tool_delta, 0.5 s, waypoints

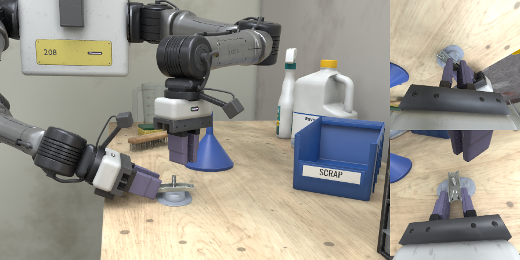R -77 251 748, 90 39 18, 20 0 -98, 27. L -17 187 724, 0 100 0, -71 0 -70, 13. Camera 277, 0 19 98, 100 -2 0

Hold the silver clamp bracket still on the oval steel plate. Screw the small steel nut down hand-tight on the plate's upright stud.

R500500500499500500495 L466489528500500498496
